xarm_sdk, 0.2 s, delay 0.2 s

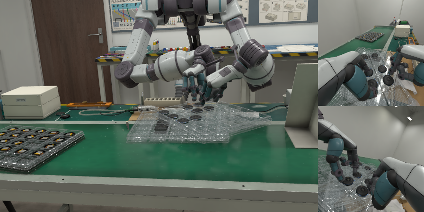R 630 167 82, 43 10 -90, 84 -41 36, 0, tips 30 54 100, 26 59 153, 8 54 93. L 683 248 90, -30 -36 -88, -77 64 0, 27, tips 22 -25 153, 22 -91 155, 8 -54 93. Base. Camera 1962 519 441, -90 -35 -27, -34 94 -6
right.set_servo_cartesian([629.5, 166.7, 81.5, 158.3, -15.3, 69.7])
right.set_gripper_position(0)
right.move_thumb(29.8, 53.8, 100.0)
right.move_index(26.1, 59.4, 153.5)
right.move_middle(8.0, 54.3, 93.1)
left.set_servo_cartesian([683.0, 248.0, 89.7, -179.9, -27.9, -130.0])
left.set_gripper_position(192)
left.move_thumb(21.5, -25.4, 152.9)
left.move_index(21.7, -91.1, 154.8)
left.move_middle(8.4, -54.2, 92.9)
base.move(0.0, 0.0, 0.0)

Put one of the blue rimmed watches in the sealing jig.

right.set_servo_cartesian([629.6, 166.5, 81.5, 158.2, -15.3, 69.7])
right.move_thumb(29.8, 54.4, 99.6)
right.move_index(25.9, 59.8, 153.3)
right.move_middle(8.0, 54.3, 93.0)
left.set_servo_cartesian([683.0, 247.9, 85.5, -179.9, -27.9, -130.0])
left.set_gripper_position(191)
left.move_thumb(21.5, -25.3, 152.8)
left.move_index(22.1, -90.5, 154.8)
left.move_middle(8.4, -54.2, 93.3)
